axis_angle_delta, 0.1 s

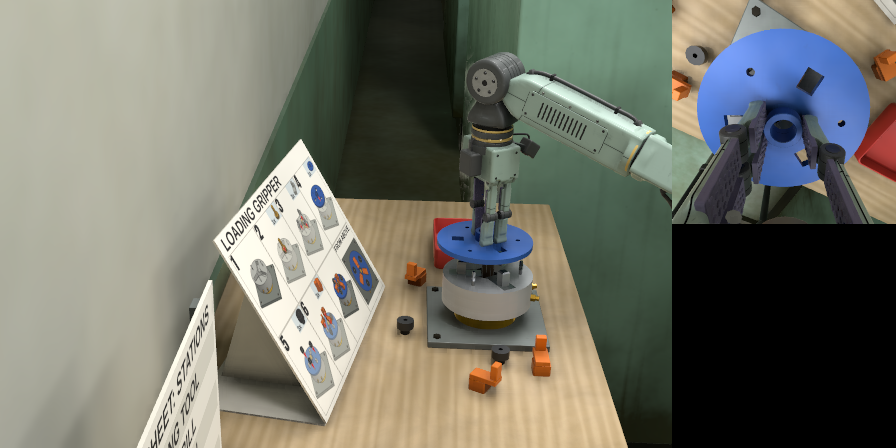R 604 275 1023, 0 0 -100, 74 -67 0, 30. Base. Camera 291 1678 1656, 34 -85 -40, -93 -38 0

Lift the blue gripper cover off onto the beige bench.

position: 3.6 -2.0 1.0; rotation: 0.93 -0.36 -0.07 0.1; gripper: 2.1
base: 0.0 0.0 0.0
